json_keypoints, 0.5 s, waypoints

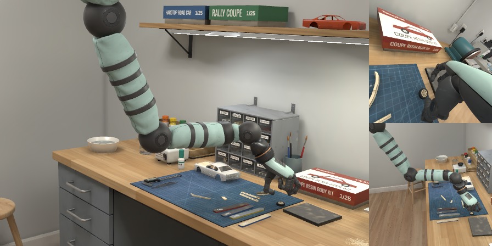R 523 -231 35, 0 0 -100, 64 -77 0, 25, tips 15 19 108, 23 74 110, 5 43 67, -12 41 59, -27 39 54. Base. Camera -735 -1189 581, 64 74 -20, 76 -65 3
{"arm": {"points": [522.6, -230.6, 154.9, 508.4, -213.3, 34.9, 537.3, -247.7, 34.9], "thumb": [15.0, 18.8, 107.9], "index": [23.4, 73.9, 109.7], "middle": [5.0, 43.5, 66.5], "ring": [-11.5, 41.0, 59.0], "little": [-27.4, 38.6, 53.7]}, "base": [0.0, 0.0, 0.000]}

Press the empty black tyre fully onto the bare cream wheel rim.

{"arm": {"points": [496.3, -218.9, 237.9, 480.3, -201.9, 117.9, 513.1, -236.3, 118.0], "thumb": [15.0, 17.1, 107.9], "index": [23.1, 76.2, 109.8], "middle": [5.0, 43.7, 74.1], "ring": [-11.5, 40.0, 65.0], "little": [-27.3, 37.6, 58.7]}}
